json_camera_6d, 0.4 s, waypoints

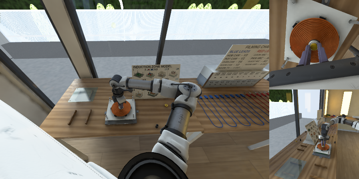R -104 120 666, 0 74 68, 54 57 -62, 20. Base. Camera 629, 0 -73 -68
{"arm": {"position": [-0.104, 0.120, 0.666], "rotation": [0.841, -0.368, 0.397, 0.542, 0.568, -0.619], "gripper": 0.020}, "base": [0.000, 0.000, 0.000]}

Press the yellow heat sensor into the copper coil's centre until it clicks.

{"arm": {"position": [-0.104, 0.127, 0.672], "rotation": [0.841, -0.368, 0.397, 0.542, 0.568, -0.619], "gripper": 0.000}, "base": [0.000, 0.000, 0.000]}
